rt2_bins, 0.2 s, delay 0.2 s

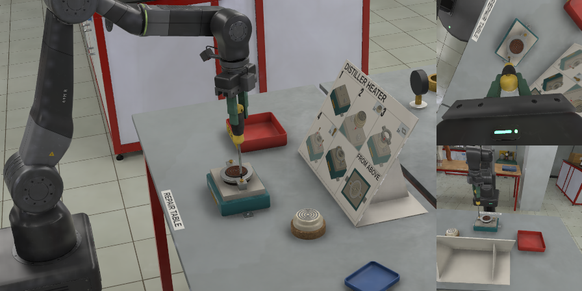R 565 21 259, 1 -1 -100, 77 64 0, 31. Base. Camera 162 -1527 1007, 19 87 -46, 96 -25 -7

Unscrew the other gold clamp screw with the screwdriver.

0 127 127 124 128 129 83 255 128 128 128
